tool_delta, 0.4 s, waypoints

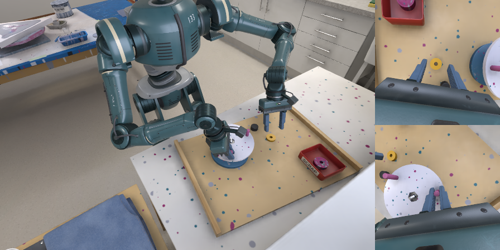R 114 623 454, 42 91 0, -17 8 -98, 12. L 306 642 591, 6 93 -37, -99 0 -16, 52. Base. Camera 722, -5 72 70, 100 6 0

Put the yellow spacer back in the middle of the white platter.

R499497501500500500488 L500500500 B500500500
